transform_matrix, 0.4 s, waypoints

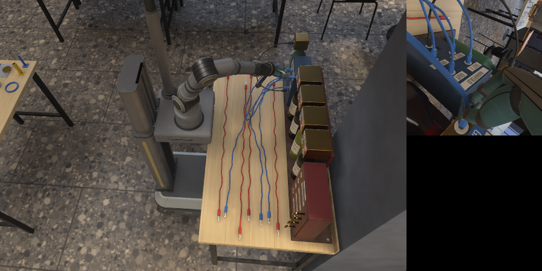R 526 196 307, 86 -13 -48, 1 97 -26, 1, tips 13 31 105, 18 42 106, 3 47 105. Base. Camera 271 -875 1476, -9 52 -85, 100 8 -5
matrix: -0.502 0.006 0.865 0.526 -0.219 0.967 -0.134 0.196 -0.837 -0.256 -0.484 0.307; gripper: 0.001; thumb: 0.013 0.031 0.105; index: 0.018 0.042 0.106; middle: 0.003 0.047 0.105
base: 0.000 0.000 0.000

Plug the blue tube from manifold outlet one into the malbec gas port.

matrix: -0.502 0.010 0.865 0.547 -0.217 0.966 -0.137 0.194 -0.837 -0.257 -0.483 0.307; gripper: 0.000; thumb: 0.019 0.070 0.081; index: 0.014 0.017 0.090; middle: 0.004 0.033 0.098
